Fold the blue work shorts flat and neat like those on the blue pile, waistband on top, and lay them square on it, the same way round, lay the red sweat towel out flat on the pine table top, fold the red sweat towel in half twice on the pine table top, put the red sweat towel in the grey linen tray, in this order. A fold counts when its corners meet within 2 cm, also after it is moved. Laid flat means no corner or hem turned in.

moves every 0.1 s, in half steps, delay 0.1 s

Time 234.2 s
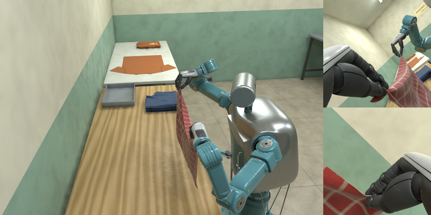C528 R523661607451587496413451493000t514538625i522550625m504549626e557678665 L532661479489571570513571431000t512454624i521450625m501450627e564710439

R502542500e494532506 L502542500e488546494
R500540500e494530506 L500540500e488544494
R502538500e496530506 L502536500e490544492
R504532502e494528504 L504532500e488540492
R504524502e490522498 L504524500e486532492
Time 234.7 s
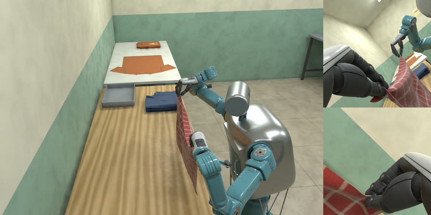C528 R523672607451587496413451493000t514538625i522550625m504549626e555686667 L533671480489571570512571430000t512454624i521450625m501450627e561722437

R504512500 L504512500500500502500e490518494
R504502500500500502500 L504504500
hold
R500502500
hold
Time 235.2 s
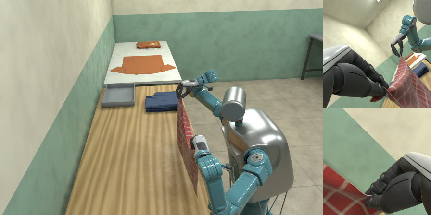C528 R524673607450587496414450493000t514538625i522550625m504549626e554688666 L534673480488571570512571430000t512454624i521450625m501450627e560724436

hold
L500500500
hold
hold
hold
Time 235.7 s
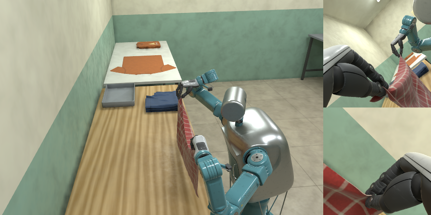C528 R524674607450587496414450493000t514538625i522550625m504549626e554688666 L534673480489571570512571430000t512454624i521450625m501450627e559724436

hold
R504500502500500498500e510496508 L504500500498500500500
R508500502500498496500e516494512 L508502500
R512502502500496494500e514496510 L514502500496498500500
R512504502500494494500e516496508 L514502500494498498500
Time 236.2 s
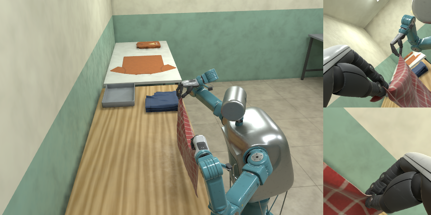C528 R526674607452588496413452492000t514538625i522550625m504549626e556687668 L535674480488571569512570430000t512454624i521450625m501450627e560724436

R516502502500494494500e518494510 L516502500494498498500
R518500504502494492500e518494512 L518502500494498498500
R518502504502492490500e516496510 L520502500492498498500
R518502504500492490500e516498510 L518502500492500498500
R520502504500492492500e520496510 L520502500492500500500
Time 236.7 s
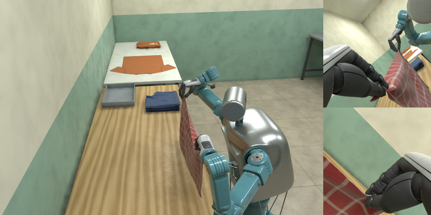C528 R530674608459591494410458486000t514538625i522550625m504549626e561685671 L540674479488576564515565425000t512454624i521450625m501450627e562722433

R520502504502494492500e514496508 L520502500494498500500
R518502502502494492500e514494506 L520502500494498498500
R518502502502492492500e516496508 L520502500494498498500
R514502504502494492500e514498508 L516502500494498498500
R514500504502494492500e514496506 L516500500494498500500e518490484
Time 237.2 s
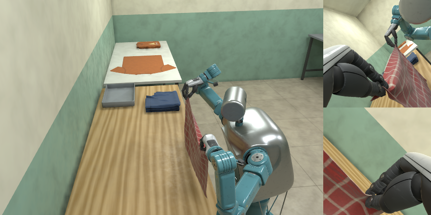C528 R535675608466594493408465480000t514538625i522550626m504549626e565684673 L545675480488580559517560422000t512453624i521450626m501450627e565721431

R512502502500496494500e512498506 L512502498494500498500e522490482
R510500502500496496500e512498506 L510500498e520492484
L506500500498500500500
R500500502
hold
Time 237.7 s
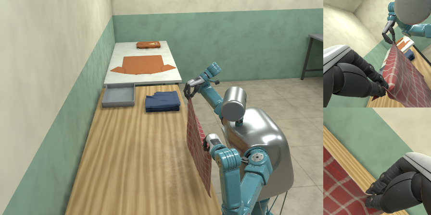C528 R538675609470595492408469477000t514539625i522550626m504549626e567684674 L548675480488582556517557420000t512453624i522449626m501450627e568719428

hold
hold
hold
hold
hold
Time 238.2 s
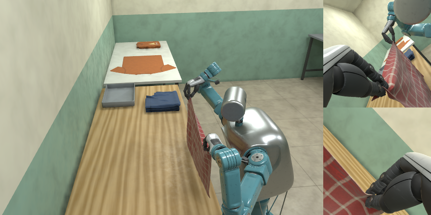C528 R538675609470595492408469477000t514539625i522550626m504549626e567684674 L548675480488582556517557420000t512453624i522449626m501450627e568719428

hold
hold
hold
hold
hold
